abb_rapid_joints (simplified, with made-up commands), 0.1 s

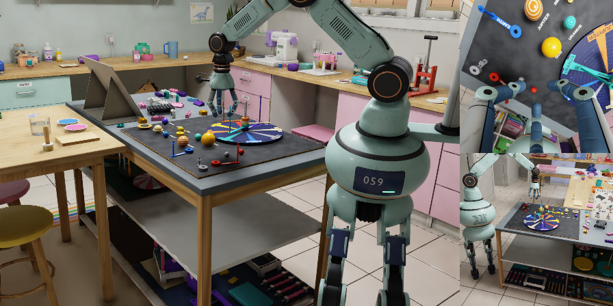R joints 103 43 87 10 52 104, -154 -557 923, -1 1 -100, -83 56 1, 42, tips 0 -28 146, 25 15 146, -26 15 146. Torso joints 260. Base. Camera 1385 -169 1331, -92 -21 -34, -23 97 2
MoveAbsJ [103.3,43.5,86.8,10.2,52.4,104.2], v10, fine, tool0;
g_MoveTo 42.1;
Set_thumb [0.0,-28.4,146.1];
Set_index [25.2,15.0,146.4];
Set_middle [-25.5,14.8,146.4];
Set_torso [260.1];
Set_base [0.0,0.0,0.0];

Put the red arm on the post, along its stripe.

MoveAbsJ [98.6,42.3,91.1,11.2,48.8,114.7], v300, fine, tool0;
g_MoveTo 42.6;
Set_thumb [0.0,-28.5,146.1];
Set_index [25.2,15.5,145.7];
Set_middle [-25.6,15.0,146.3];
Set_base [0.2,-0.1,0.0];
